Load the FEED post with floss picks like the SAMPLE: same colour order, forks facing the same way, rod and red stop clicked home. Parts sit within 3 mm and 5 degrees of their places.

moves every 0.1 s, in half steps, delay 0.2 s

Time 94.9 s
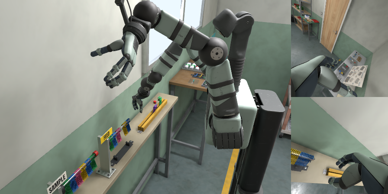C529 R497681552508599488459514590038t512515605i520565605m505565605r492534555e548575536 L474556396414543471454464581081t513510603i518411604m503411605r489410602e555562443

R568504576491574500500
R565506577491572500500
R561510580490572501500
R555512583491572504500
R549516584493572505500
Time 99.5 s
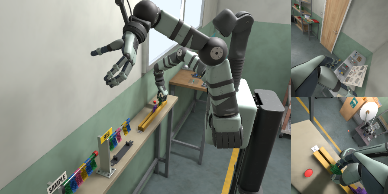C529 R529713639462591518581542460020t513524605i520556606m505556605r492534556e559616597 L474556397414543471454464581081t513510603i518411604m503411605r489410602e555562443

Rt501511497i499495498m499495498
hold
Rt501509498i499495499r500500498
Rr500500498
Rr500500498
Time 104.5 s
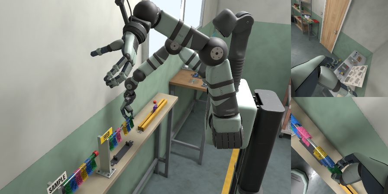C529 R482690540544587476423550539015t512527604i519554606m505555605r492535547e537588547 L473556397414543471454464581081t513510603i518411604m503411605r489410602e555562443

R499498490
R499500490
R499500490499500497500
R497498489
R496498491499500497500
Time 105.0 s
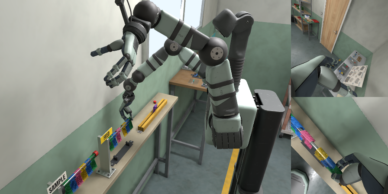C529 R481690538544586476423550539015t512527604i519554606m505555605r492535547e536589546 L474556397414543471454464581081t513510603i518411604m503411605r489410602e555562443

R497498489499500497500
R497498489497500496500
R499500490
R499500490
R497498489
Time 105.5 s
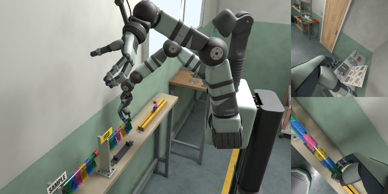C529 R479690535547585475425553538015t512527604i519554606m505555605r492535547e534591544 L474556397414543471454464581081t513510603i518411604m503411605r489410602e555562443

R497498489
R498500492
R498500492
R498498492t500508498i500494498r500501500
hold
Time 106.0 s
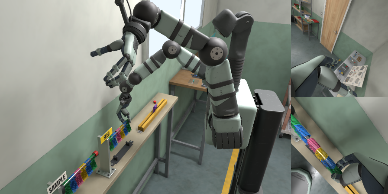C529 R478690532547585475425553538015t512527604i519554606m505555605r492535547e533592542 L474556397414543471454464581081t513510603i518411604m503411605r489410602e555562443

hold
hold
R504498500498500499500
hold
hold
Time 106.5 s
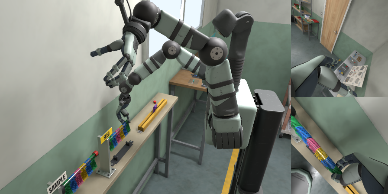C529 R478690532547584474425554538015t512526604i520554605m505554605r492536547e533592542 L474556397414543471454464581081t513510603i518411604m503411605r489410602e555562443

R501498498
hold
R504498497
R504498497t502509497
R502498496499500497500
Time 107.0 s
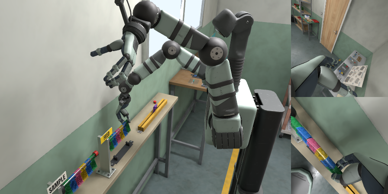C529 R477690531547584474425554538015t512526604i520554605m505555605r492536547e533592542 L474556397414543471454464581081t513510603i518411604m503411605r489410602e555562443

hold
R504500500500500500500
R506500506
R508500511
R509500512
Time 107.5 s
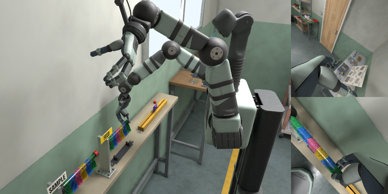C529 R478690531548584474425555538015t513527604i520554605m505555605r492536547e533592542 L473556397414543471454464581081t513510603i518411604m503411605r489410602e555562443

R509502512
R504502509
R503504504t500506498i499496498m500497499
R502502501t500502500i500499500m500499500
Rt501500500i500501500m500501500
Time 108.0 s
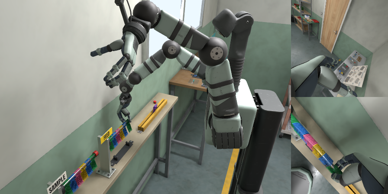C529 R479690534548584474425555538015t513527604i520554605m505555605r492536547e533592543 L474556397414543471454464581081t513510603i518411604m503411605r489410602e555562443

Rt501500500
Rt500500499i500501500m500501500
Rt500499500i500502500m500502500
Rt500497500i500503500m500504500
Rt500494500i500505500m500505500r500499502
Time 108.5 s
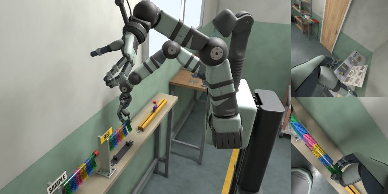C529 R479691534548584474425555538018t513525604i520555605m505556605r492536547e533592544 L474556397414543471454464581081t513510603i518411604m503411605r489410602e555562443

Rm500503500r500499504
Rt500496500r500499504
R502496501m500501500r500499505
R494478506t500498500i500501500r500499504
R488460514m500501500r500499503
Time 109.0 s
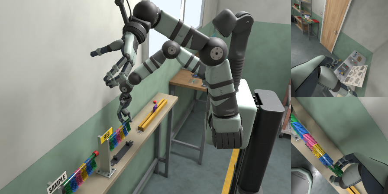C529 R479691534548584474425555538029t513519604i520561605m505560605r492535551e533592544 L474556397414543471454464581081t513510603i518411604m503411605r489410602e555562443

R488452525502502501500
R494454540505506503500r500500501
R514474562508510507500t500499501
R534494583512516511500
R543504592515520510500
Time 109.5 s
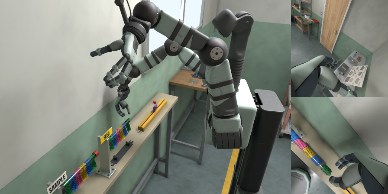C529 R476681541546585475426552542031t513518604i520561605m505561605r492534555e536589544 L473556396414543471454464581081t513510603i518411604m503411605r489410602e555562443

R543506595515520510500
R543508592515518510500
R543508592517518511500
R543508592517518511500
R543508592515520510500
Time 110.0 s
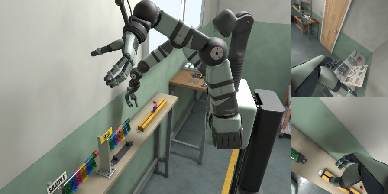C529 R486683566533592480430538560032t513517605i520561605m505561605r492534555e543582553 L474556397414543471454464581081t513510603i518411604m503411605r489410602e555562443

R541510591514520512500
R544512590515518510500
R544514590517518511500
R542514589517520511500
R540516589515520510500
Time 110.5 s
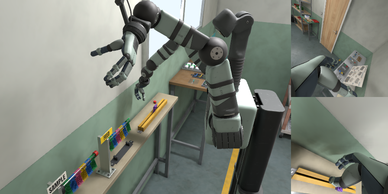C529 R497686592520597488439522577032t513517605i520561605m505561605r492534555e549581562 L474556397414543471454464581081t513510603i518411604m503411605r489410602e555562443

R540518589515518510500
R540520589517518511500
R541522587517520511500
R541522587515520510500
R541522587514518512500
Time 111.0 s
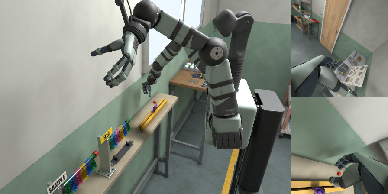C529 R509693620507600502455502589032t513517605i520561605m505561605r492534555e552587574 L474556397414543471454464581081t513510603i518411604m503411605r489410602e555562443

R541522587516518513500
R539524586517520511500
R536532579513518509500
R529544571511514509500
R520560555509508505500
